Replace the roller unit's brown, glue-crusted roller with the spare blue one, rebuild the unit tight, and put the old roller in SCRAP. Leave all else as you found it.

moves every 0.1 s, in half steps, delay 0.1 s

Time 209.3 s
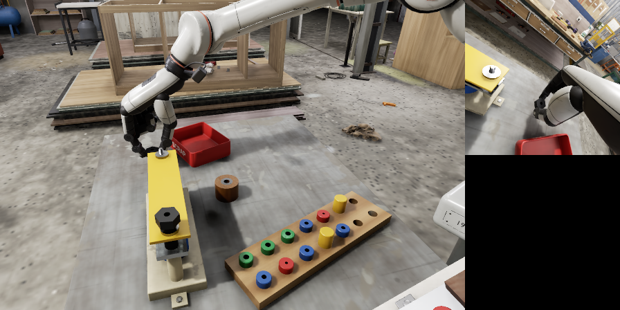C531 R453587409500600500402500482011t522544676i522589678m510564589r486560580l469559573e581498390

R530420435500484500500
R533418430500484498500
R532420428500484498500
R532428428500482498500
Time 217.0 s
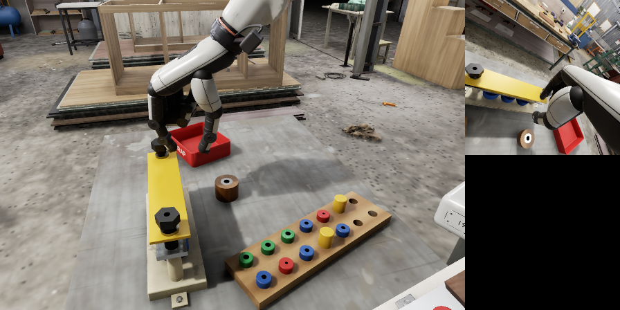C531 R476568375500600501400500507023t521534676i522594677m509562605r486557594l470555585e608473372

R455500527498490500500i499507501
R471500547498492502500i498507501
R499498557500492502500
R522498551500492500500
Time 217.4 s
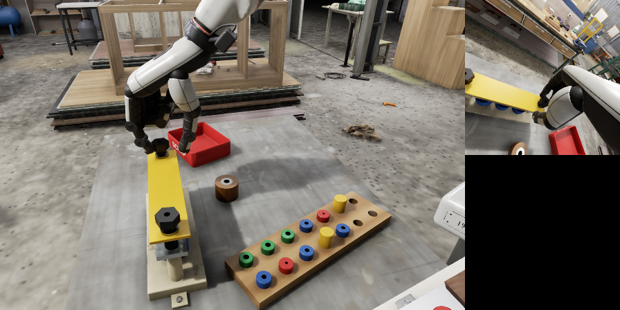C531 R468568381500600500400500499027t521534676i522603679m509562605r486557594l470555585e602477375

R543498530500492500500
R553498508500492500500i500495499
R547498482500492500500i500494499
R533498463500490500500i501493499
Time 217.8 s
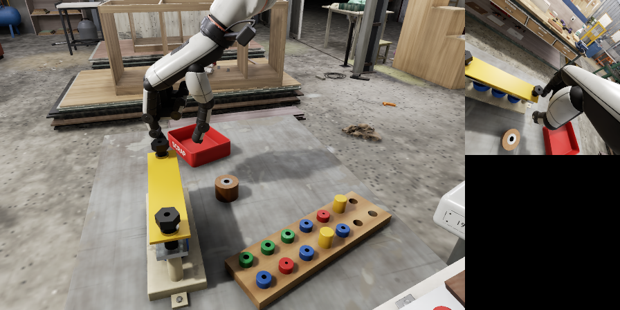C531 R477568386500600501400500493027t521534676i520603678m509562605r486557594l470555585e609473376

R509500451500490498500
R482502453500490498500
R460502471500490498500
R449500490500490498500i500504501
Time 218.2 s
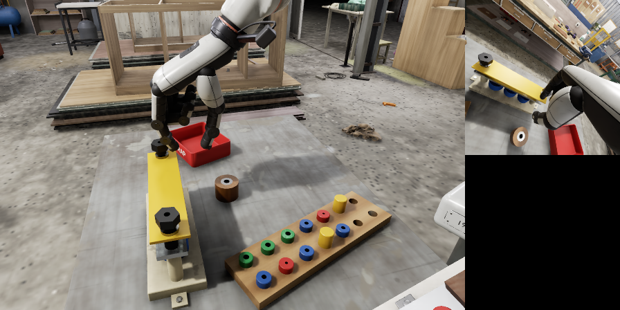C531 R478568377500600501401500486023t521534676i522594677m509562605r486557594l470555585e607474374

R450500516500490500500i499506501
R463500540498492500500i499507501
R487498556498492502500i498507501
R511500555498492502500
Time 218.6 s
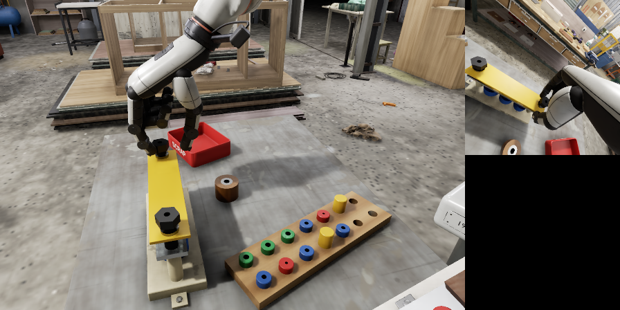C531 R468568381501600500402501478027t521534676i522603678m509562605r486557594l470555585e599479378

R535498540500492500500i499497500
R549500519500492500500
R549498492500492500500i500493499
R541498471500490500500i501492499
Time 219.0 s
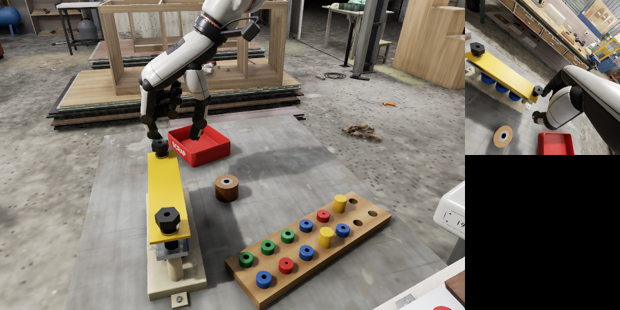C531 R476568389500600500404500472028t521534676i520605679m509562605r486557594l470555585e605476379

R517500454500490498500
R492502449502490498500i501499500
R467502460502490498500
R451502477500490498500i500504500
